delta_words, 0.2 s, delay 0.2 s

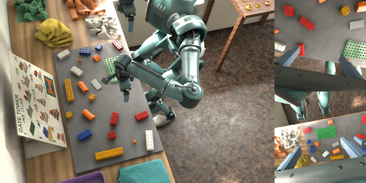R -1 1034 993, 0 100 0, 33 0 -94, 110. L -9 1208 724, 1 100 1, -26 0 97, 110. Base. Camera 1373, 4 86 51, 100 -5 0

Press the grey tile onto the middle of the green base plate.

R right 1 away 1 tipaway 0 L right 1 up 1 away 1 tipaway 0 B539522531
